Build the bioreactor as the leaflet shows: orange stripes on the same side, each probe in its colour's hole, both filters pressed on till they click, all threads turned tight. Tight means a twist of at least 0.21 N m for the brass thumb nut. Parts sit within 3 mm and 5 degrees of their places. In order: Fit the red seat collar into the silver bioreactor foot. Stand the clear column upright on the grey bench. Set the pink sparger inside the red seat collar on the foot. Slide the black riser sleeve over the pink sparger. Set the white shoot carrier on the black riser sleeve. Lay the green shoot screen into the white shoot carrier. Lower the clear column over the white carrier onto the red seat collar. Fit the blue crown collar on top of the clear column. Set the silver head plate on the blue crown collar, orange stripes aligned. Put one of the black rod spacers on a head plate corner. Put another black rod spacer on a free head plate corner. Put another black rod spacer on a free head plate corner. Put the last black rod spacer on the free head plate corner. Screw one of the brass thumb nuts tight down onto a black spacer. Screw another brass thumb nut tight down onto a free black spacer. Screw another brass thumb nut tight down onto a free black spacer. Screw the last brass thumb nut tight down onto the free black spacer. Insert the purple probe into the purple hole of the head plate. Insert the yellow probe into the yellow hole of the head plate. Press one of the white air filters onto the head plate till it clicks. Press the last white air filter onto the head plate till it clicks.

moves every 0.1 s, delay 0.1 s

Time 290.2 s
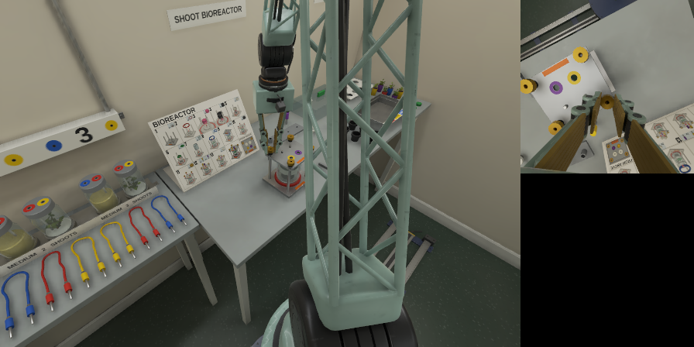C544 R507637432500600500400500491025e518460358

R500500501500540500500
R500500501500540500500
R500500500501540500500
R500500500501540500500
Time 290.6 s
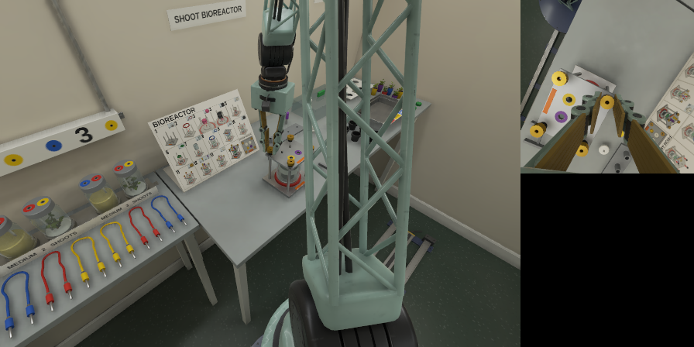C544 R507637432500600499413500550025e518461358

R500500501500540500500
R500500501500540500500
R500500501500540500500
R500500500500540500500
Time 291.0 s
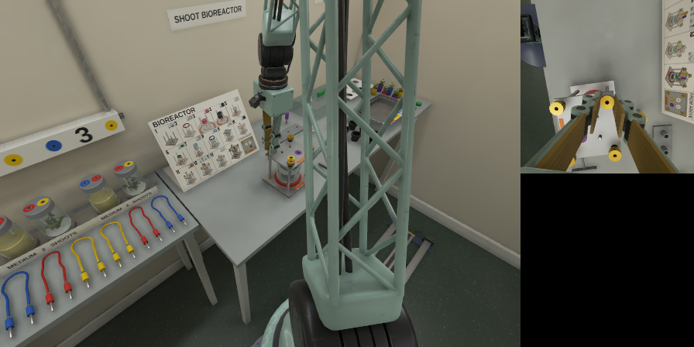C544 R507637432500600500457500590025e518461358

R500500500500540500500
R500500500501540500500
R500500500501540500500
R500500500500540500500
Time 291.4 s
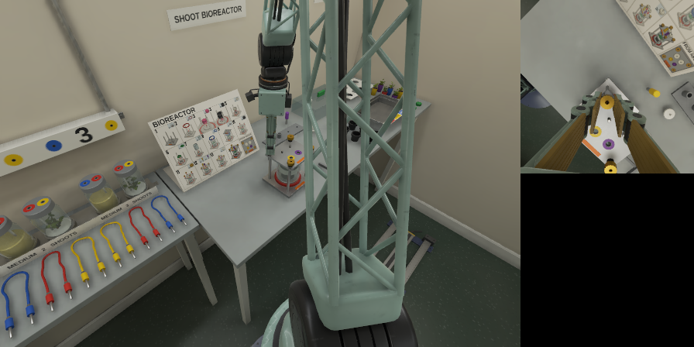C544 R507637432500600500516500599025e518460358

R500500500500540500500
R500500500500540500500
R500500500500540500500
R500500500500540500500
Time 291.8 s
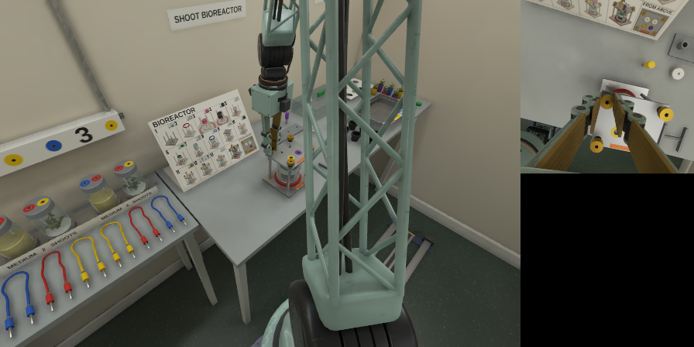C544 R507637432500600500569500572025e518460358

R500500500500536500500
R500500500500521500500
R500500500500507500500
hold
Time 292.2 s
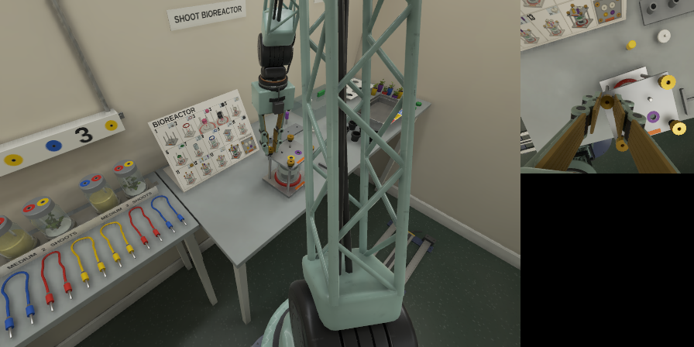C544 R507637432500600500595500531025e518461358

hold
R500500500500500500508
hold
hold
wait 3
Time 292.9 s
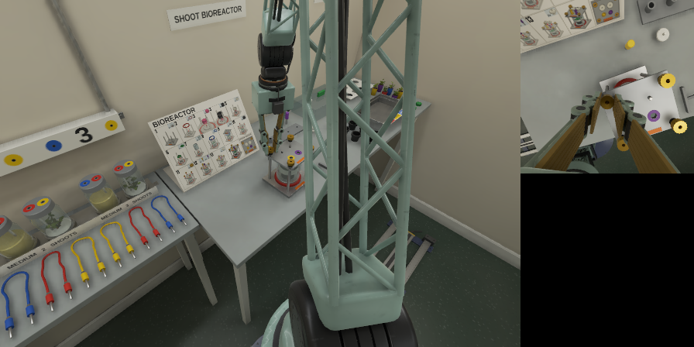C544 R507637432500600500595500530031e518461358

R500500500500496500500
R500500500500481500500
R500500500500467500500
R500500500500461500500
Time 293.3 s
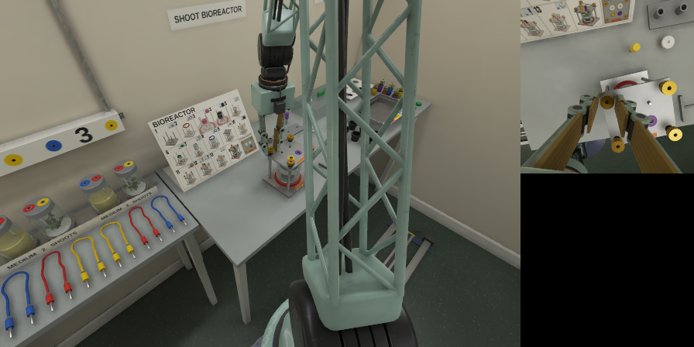C544 R507637432500600500588500548033e518461358

R500500500500460500500
R500500500500460500500
R500500500500460500500
R500500500500460500500
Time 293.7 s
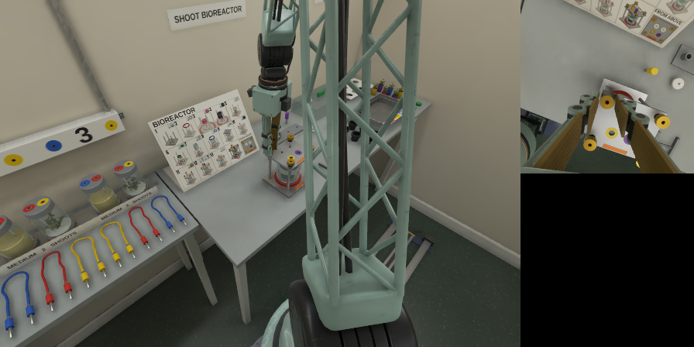C544 R507637432500600500545500589033e518460358

R500500500500460500500
R500500500500460500500
R500500500500460500500
R500500500500460500500
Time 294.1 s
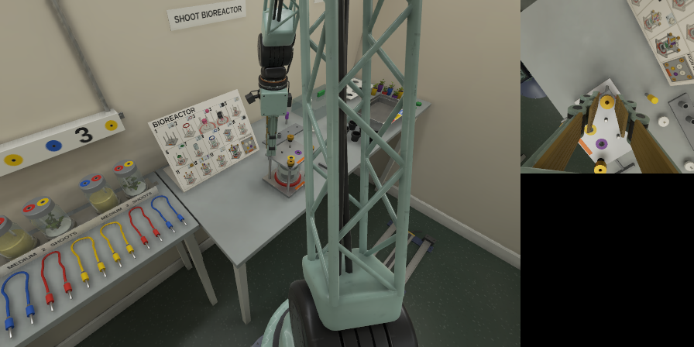C544 R507637432500600500486500599033e518460358

R500500500500460500500
R500500500500460500500
R500500500500460500500
R500500500500460500500
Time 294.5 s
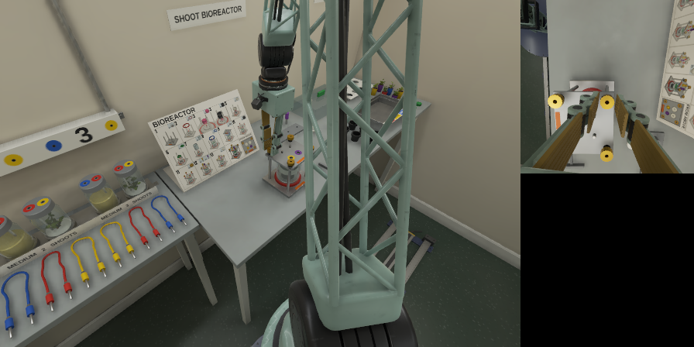C544 R507637432500600500432500574033e518460358

R500500500500460500500
R500500500500460500500
R500500500500460499500
R500500501500460499500
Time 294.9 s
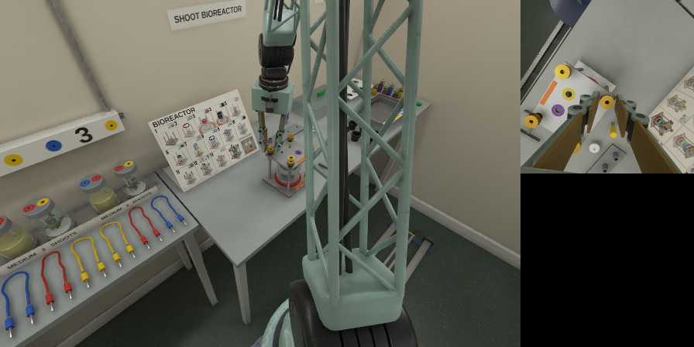C544 R507637432500600500402500522034e518460358

R500500500500460500500
R500500500499461500500
R500500500500461500500
R500501500500460500500
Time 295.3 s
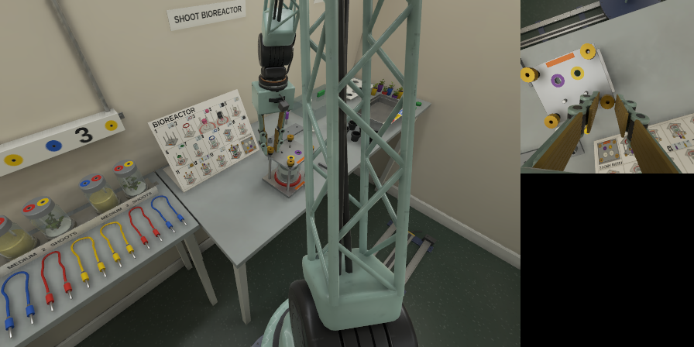C544 R507637432500600500407500463034e518460358

R501500499500460500500
R500500500500460500500
R499500500500460500500
R500500500500460500500
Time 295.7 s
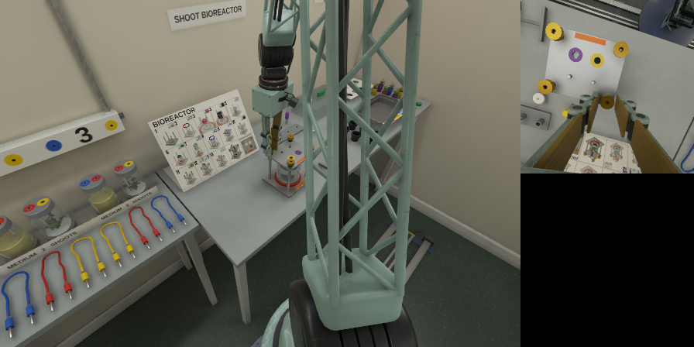C544 R507637432500600500445500417033e518460358

R500500501500460500500
R500500500500460500500
R500500500500460500500
R500500500500460500500
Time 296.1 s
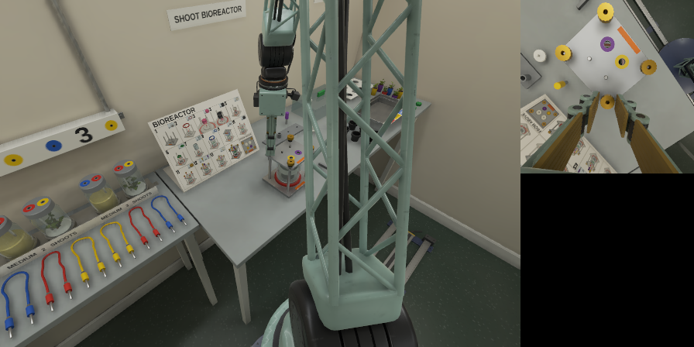C544 R507637432500600500502500400034e518461358

R500500500500460500500
R500500500500460500500
R500500500500460500500
R500500500500461500500
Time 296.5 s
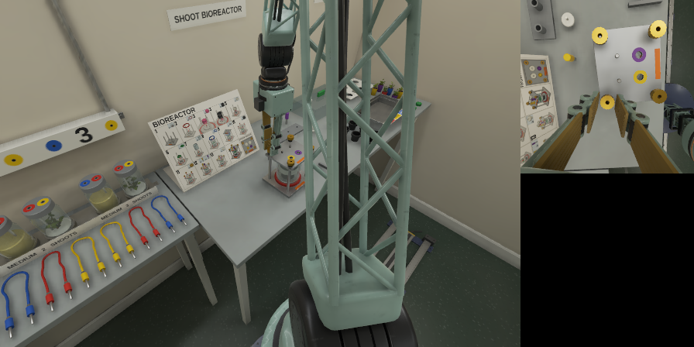C544 R507637432500600500559500419033e518461358

R500500500500461500500
R500500500500472500500
R500500500500488500500
hold
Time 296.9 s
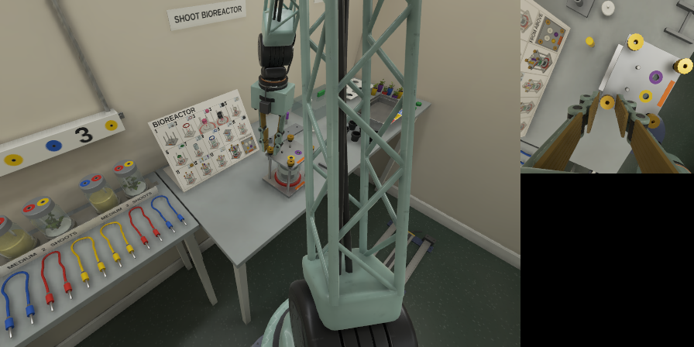C544 R507637432500600500589500455034e518461358

R500500500500501500489
hold
R500500500500500500500
hold
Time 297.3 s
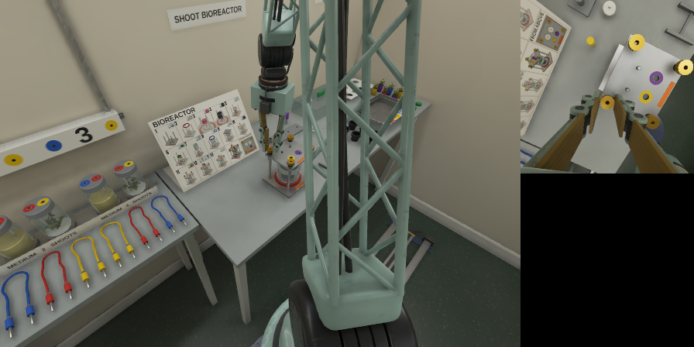C544 R507637432500600500589500455025e518461358

hold
R500499500500512500500
R500499500500529500500
R500500500500538500500
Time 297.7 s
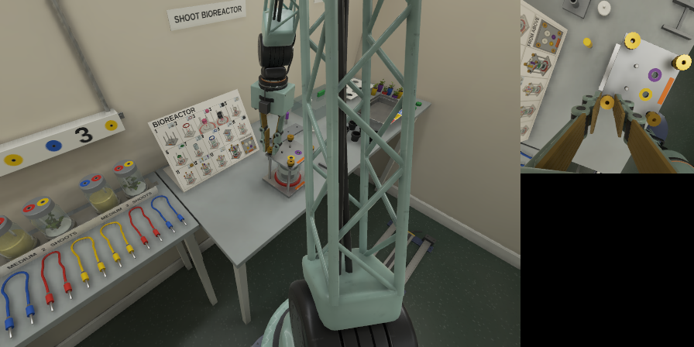C544 R507637432500600500583500444025e518461358

R500500500500540500500
R500499500500540500500
R500499500500540500500
R500499500500540500500
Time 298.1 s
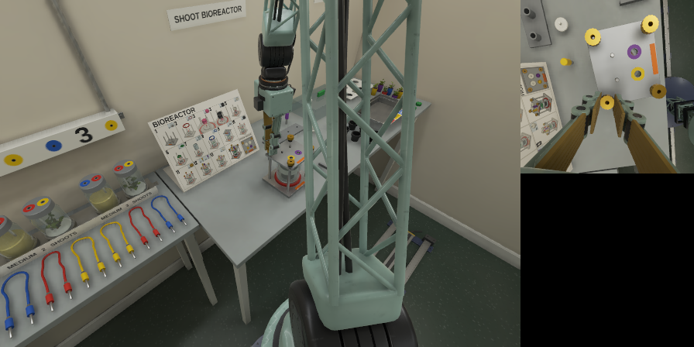C544 R508637432500600500537500407025e518461358

R500499500500540500500
R500499500500540500500
R500499500500540500500
R500499500500540500500
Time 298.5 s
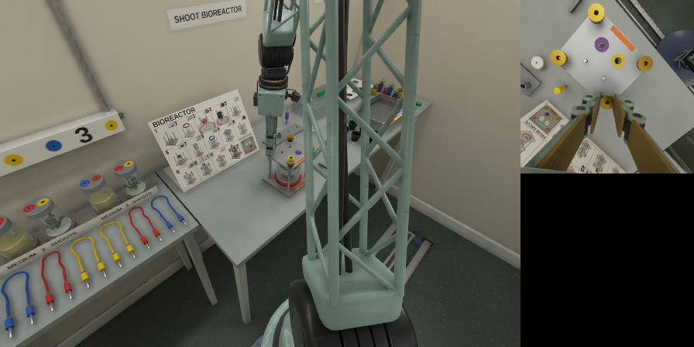C544 R508637432500600500477500403025e518461358

R500499500500540500500
R500499500500540500500
R500499501500540500500
R500500501500540500500
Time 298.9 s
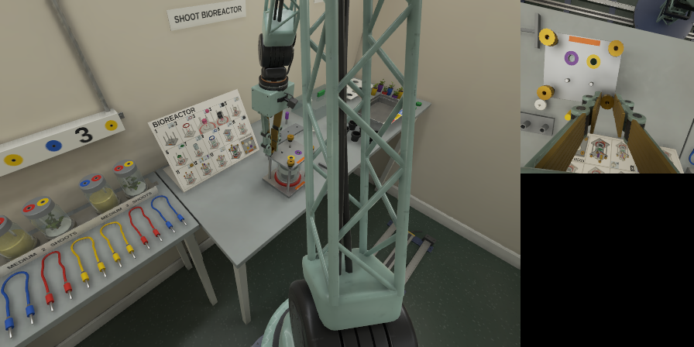C544 R508637432500600500426500433025e518461358

R500500501500540500500
R500499501500540500500
R500499501500540500500
R500499501500540500500
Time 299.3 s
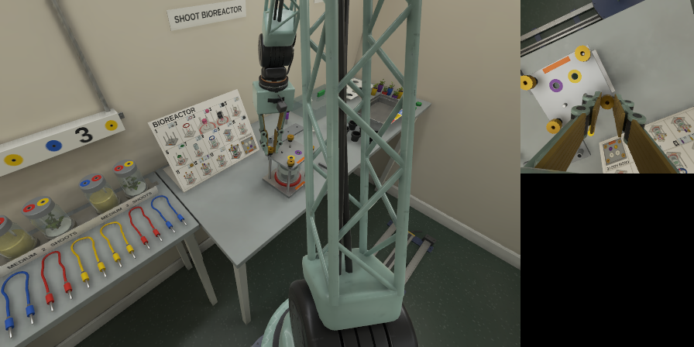C544 R508637432500600500401500487025e518461358

R500499501500540500500
R500499501500540500500
R500500501500540500500
R500500501500540499500
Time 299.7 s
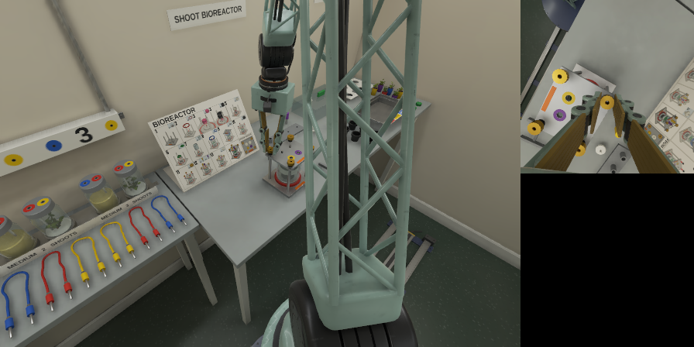C544 R507637432500600500411500546025e518461359

R500500501501540499500
R500499500501540500500
R500499500500540501500
R500499501500540500500
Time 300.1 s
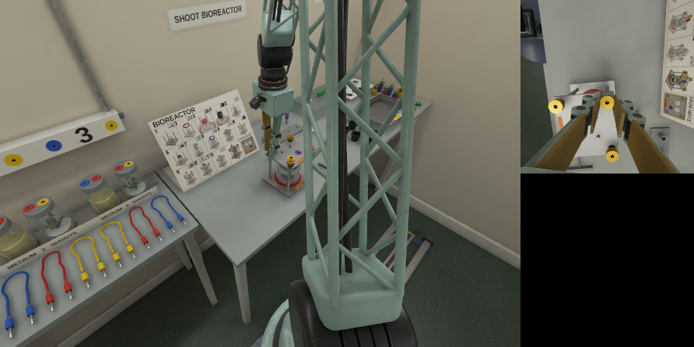C544 R507637432500600500453500588025e517461358

R500499500500540500500
R500499500501540500500
R500499500501540500500
R500499500500540500500
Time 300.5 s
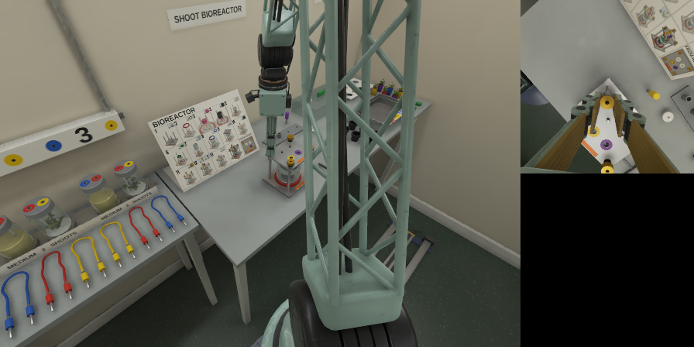C544 R507637432500600500511500599025e518461358

R500499500500540500500
R500499500500540500500
R500499500500540500500
R500499500500540500500
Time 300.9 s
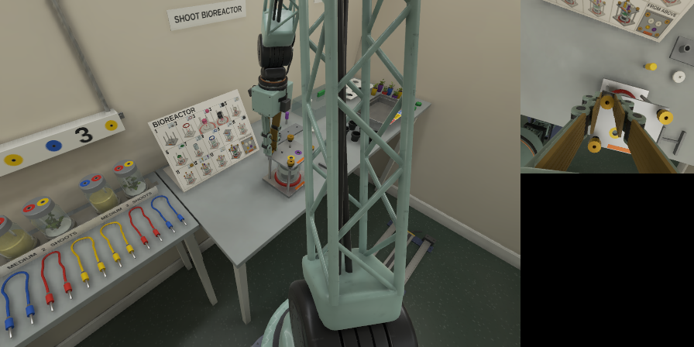C544 R507637432500600500566500575025e518461359

R500499500501540500500
R500499500501534500500
R500499500500518500500
hold
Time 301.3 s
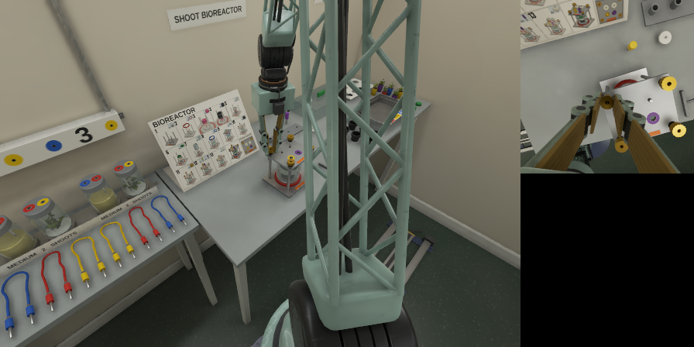C544 R507637432500600500595500532025e518461358

R500499500500500500500
hold
R500499500500500500508
hold
hold
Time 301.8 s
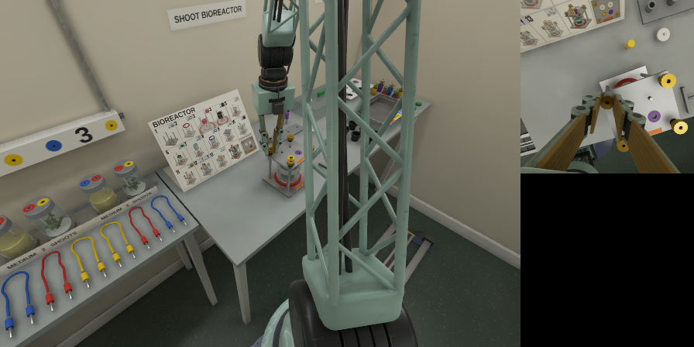C544 R507637432500600500595500531028e518461359

hold
R500500500500494500500
R500501500500478500500
R500500500500465500500
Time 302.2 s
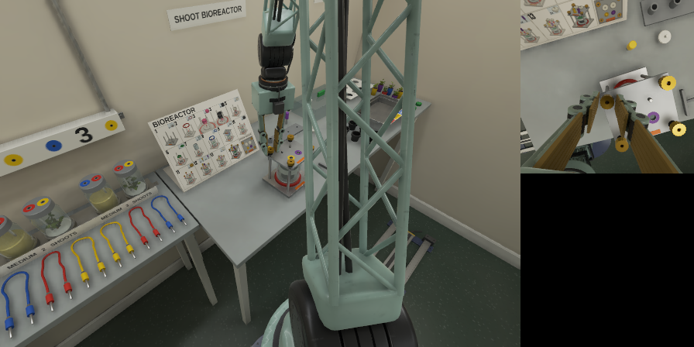C544 R507637432500600500593500538033e518461358

R500500500500460500500
R500500500500460500500
R500500500500460500500
R500500500500460500500
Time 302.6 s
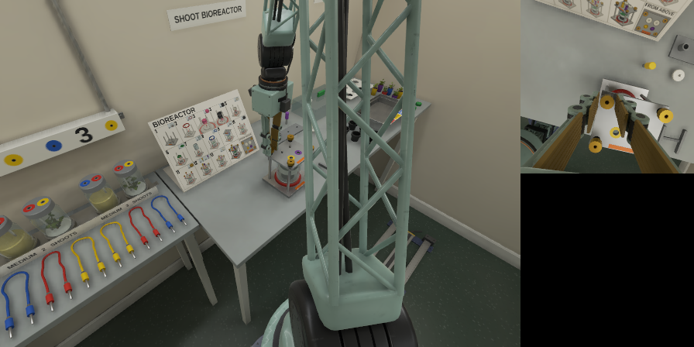C544 R507637432500600500556500583033e518461358

R500500500500460500500
R500500500500460500500
R500500500500460500500
R500500500500460500500
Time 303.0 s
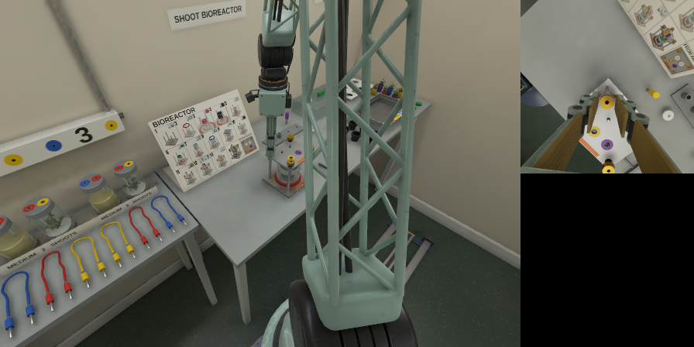C544 R507637432500600500498500600033e518461358

R500500500500460500500
R500500500500460500500
R500500500500460500500
R500500500500460500500
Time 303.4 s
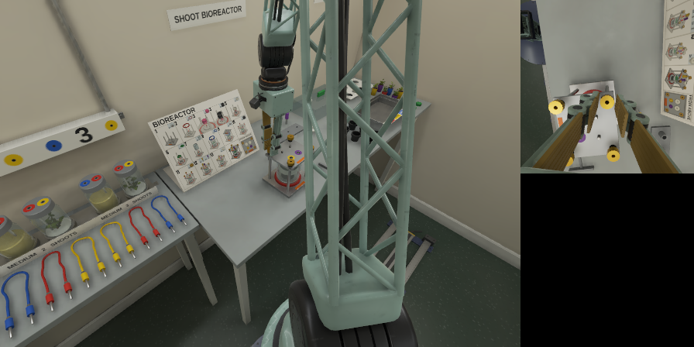C544 R507637432500600500442500581033e518460358

R500500500500460500500
R500500500500460500500
R500500500500460500500
R500500500500461499500
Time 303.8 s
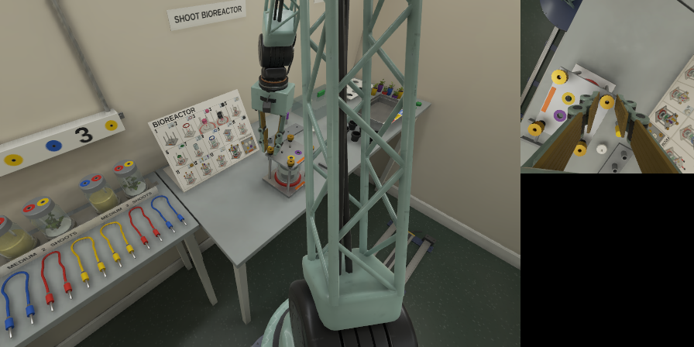C544 R507637432500600500406500533033e518460358

R500500500500461499500
R500500500500460500500
R500500500500460500500
R500500500500460500500
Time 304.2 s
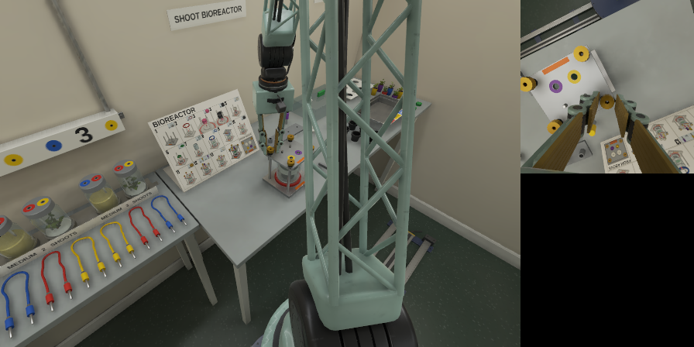C544 R507637432500600500403500474033e518461358

R500500500500460500500
R501500500500460500500
R500500500500460500500
R499500500500460500500
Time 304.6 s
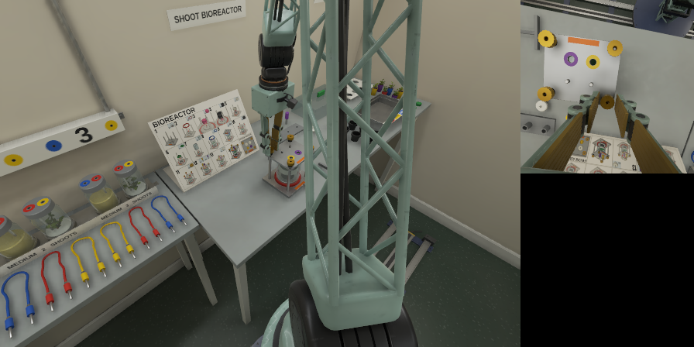C544 R508637432500600500435500424033e518460358

R500500500500460500500
R500500500500460500500
R500500501500460500500
R500500500500460499500
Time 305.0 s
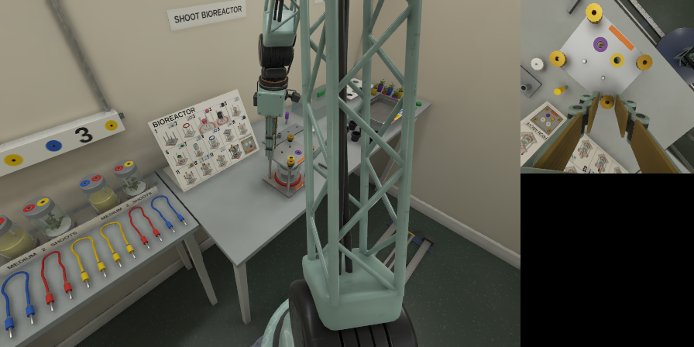C544 R507637432500600500490500400033e518461358

R500500500500460499500
R500500500500460500500
R500500500500460500500
R500500500500460500500
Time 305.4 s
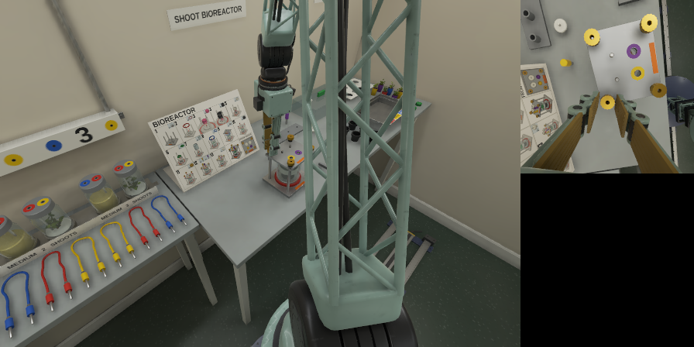C544 R507637432500600500548500413033e518461358

R500500500500460500500
R501500500500462500500
R500500500500475500500
hold
